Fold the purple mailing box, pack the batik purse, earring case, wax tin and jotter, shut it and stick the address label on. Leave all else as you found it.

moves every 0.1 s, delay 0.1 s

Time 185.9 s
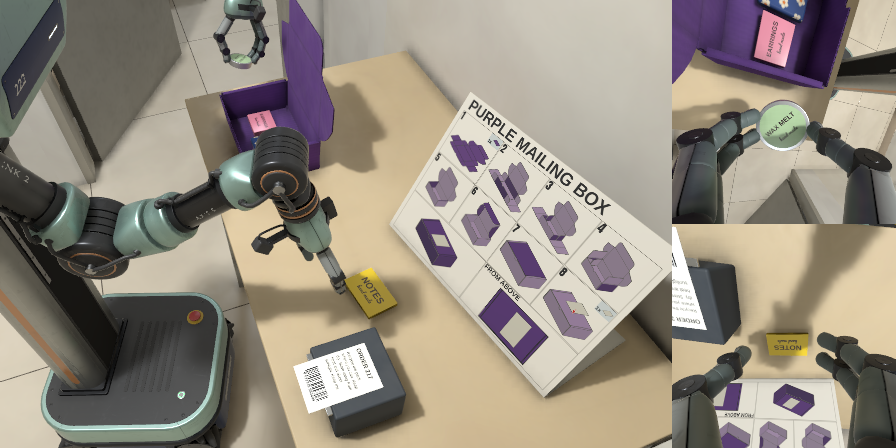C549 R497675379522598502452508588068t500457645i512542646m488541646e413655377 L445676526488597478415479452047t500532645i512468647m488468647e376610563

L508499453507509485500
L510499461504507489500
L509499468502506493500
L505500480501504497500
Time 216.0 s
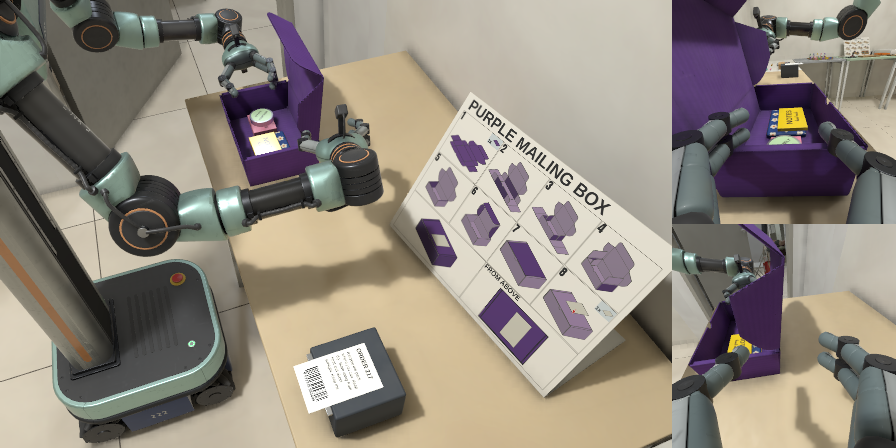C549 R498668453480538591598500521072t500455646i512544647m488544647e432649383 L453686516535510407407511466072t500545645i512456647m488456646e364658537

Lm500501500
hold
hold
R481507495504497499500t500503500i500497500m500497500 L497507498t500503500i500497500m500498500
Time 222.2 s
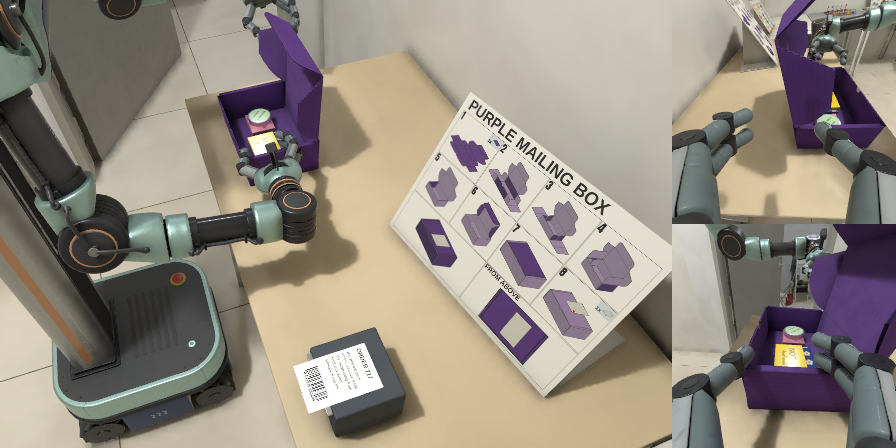C549 R465682456467516593593487535063t500459646i512537647m488540647e409658380 L466665543536541416407523471061t500539645i512461647m488461647e375647554

R508492472493501499500 L500485498516521478500t500499500i500501500m500501500
R511491477494500498500t500504500i500497500m500496500 L500487498514519480500t500494499i500505499m500505499
R523483493495496490500t500503499m500498499 L500491497509512487500t500497500i500502500m500502500
R538473510497491481500t500508498i500493499m500494499 L501496495t500491499i500507499m500507499
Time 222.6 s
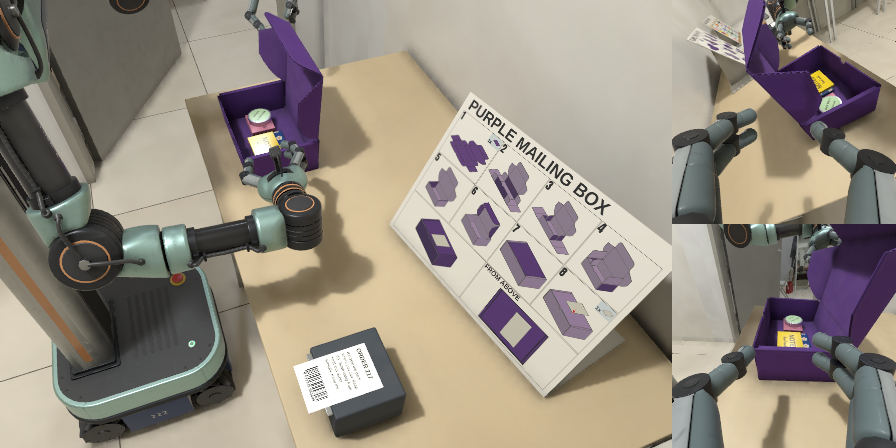C549 R471678447467526591592485537057t500462646i512536647m488536647e414654373 L466660542527548417413550501052t500534645i512466646m488465646e381644554

R546468521497488475500t500503500i500498500m500498500 L501499495t500501500i500500501m500500501
R547467523497487474500t500508499i500494499m500494500 L502500495i500499500m500499500
R546468521496487475500t500498500i500502500m500501500 L501500495
R541469521497488477500t500497500m500501500 L501499492t500502501m500499500
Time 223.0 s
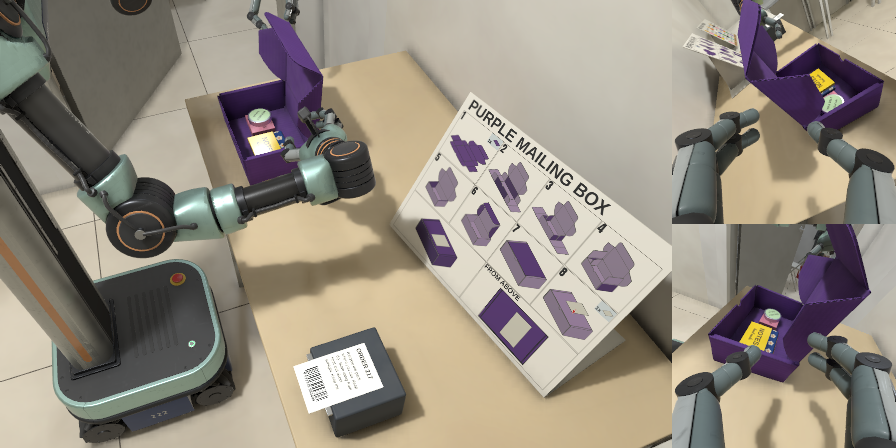C549 R490665456463542583573458554046t500468645i512531646m488532646e434649388 L467660540527548417414550502051t500534645i512466646m488466646e382645553

R521479527498493484500 L505499481
R498492532 L509499470
R482499530501500496500 L506499464501500497500
R476499524502500494500 L500499465503500494500
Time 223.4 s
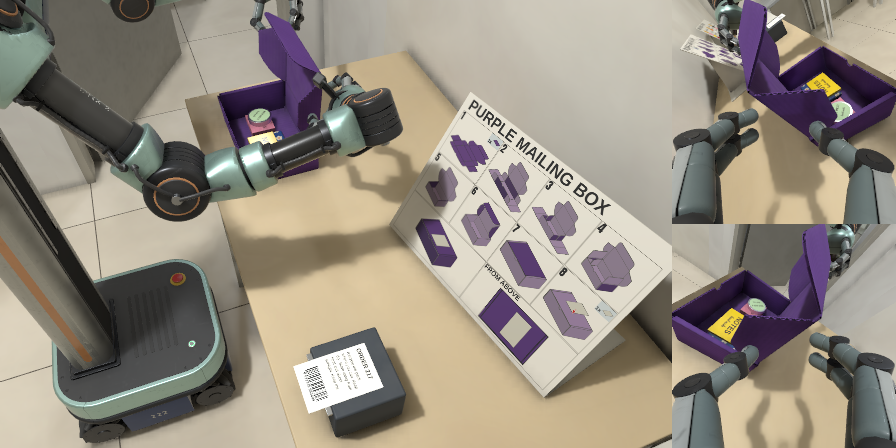C549 R494660468465549580562448559052t500464645i512534646m488534646e438647399 L470660529527549417414551502053t500535646i512466646m488466647e383648546

R476500511504501489500 L490500476505500488500
R477502501507501484500 L483502485506500484500
R477504494508500482500 L479504490507500482500
R478504492508500481500 L479504491507500481500
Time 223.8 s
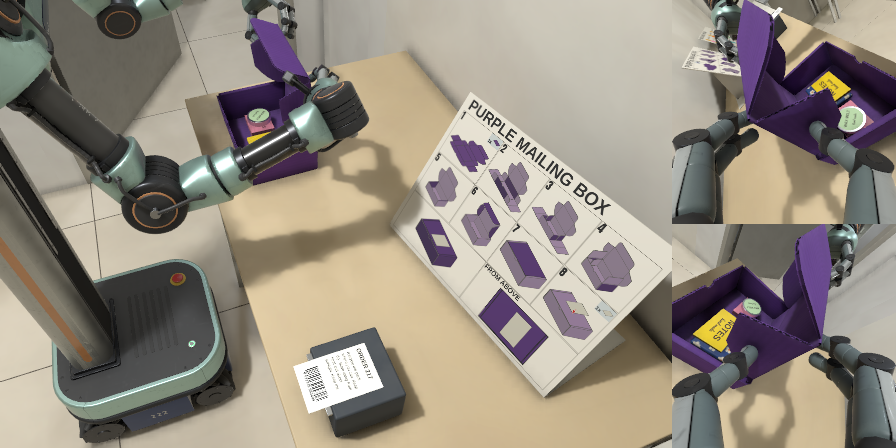C549 R485661470475549584551433554054t500464645i512535646m488534646e427654395 L465661522537549421426567507053t500536646i512465646m488466647e372654541

R479505492507500481500i500499500 L479505491507500481500
R479505493507500481500 L480505491506500481500t500500499
R481506494507499483500t500501501i500498500 L482507492506500482500
R484509494507499484500 L484508493506500483500i500502501
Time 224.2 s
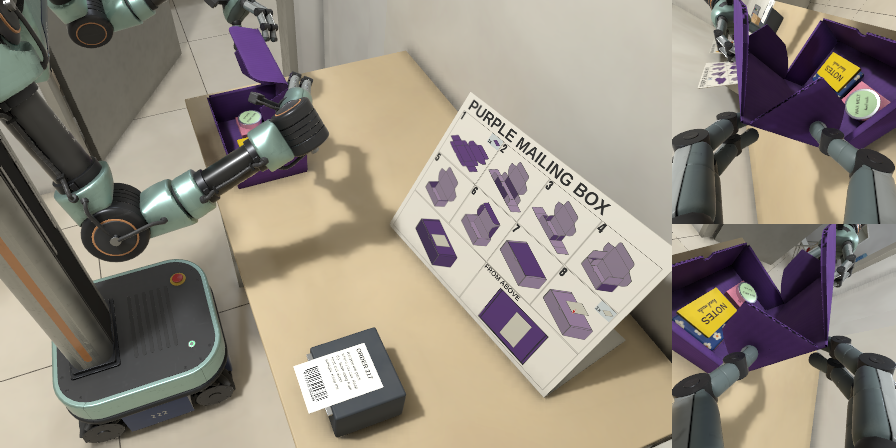C549 R476664467489545589528416546054t500464646i512536647m488534646e414658385 L457664519551544426449584515054t500536645i512464646m488466647e355658540

R485510495507500484500 L485510494506500484500
R485510495507500484500t500501500i500497500 L486510494506500484500
R486511495506500484500 L486511494506500484500t500500501i500503500
R487513495506500484500i500496500 L487512495506500484500
